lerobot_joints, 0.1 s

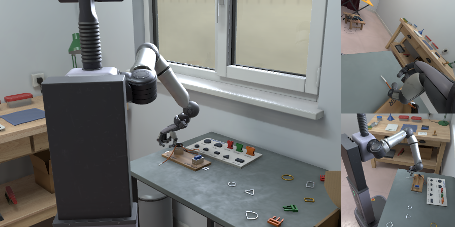R joints 108 0 -38 112 -91 74 17, 336 -244 80, -16 8 -98, 45 90 0, 10, tips 15 24 90, 15 55 92, 5 37 63, -8 34 56. Torso joints 828. Base. Camera -1234 -214 742, 95 -3 -31, -4 -100 -2
{"j1.pos": 108.4, "j2.pos": 0.0, "j3.pos": -38.0, "j4.pos": 112.2, "j5.pos": -90.9, "j6.pos": 73.8, "j7.pos": 17.2, "grip.pos": 12, "thumb_x.pos": 14.7, "thumb_y.pos": 23.8, "thumb_z.pos": 90.3, "index_x.pos": 14.5, "index_y.pos": 55.0, "index_z.pos": 91.6, "middle_x.pos": 4.8, "middle_y.pos": 37.0, "middle_z.pos": 62.6, "ring_x.pos": -8.4, "ring_y.pos": 33.5, "ring_z.pos": 55.8, "t1.pos": 828.5, "forward.pos": 0.0, "left.pos": 0.0, "turn_left.pos": 0.0}

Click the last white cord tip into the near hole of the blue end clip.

{"j1.pos": 101.9, "j2.pos": 1.7, "j3.pos": -32.1, "j4.pos": 107.2, "j5.pos": -84.4, "j6.pos": 70.3, "j7.pos": 23.4, "grip.pos": 12, "thumb_x.pos": 14.7, "thumb_y.pos": 23.6, "thumb_z.pos": 90.3, "index_x.pos": 15.0, "index_y.pos": 55.0, "index_z.pos": 91.4, "middle_x.pos": 4.8, "middle_y.pos": 37.0, "middle_z.pos": 62.8, "ring_x.pos": -8.4, "ring_y.pos": 33.6, "ring_z.pos": 55.9, "t1.pos": 828.5, "forward.pos": 0.0, "left.pos": 0.3, "turn_left.pos": 0.0}
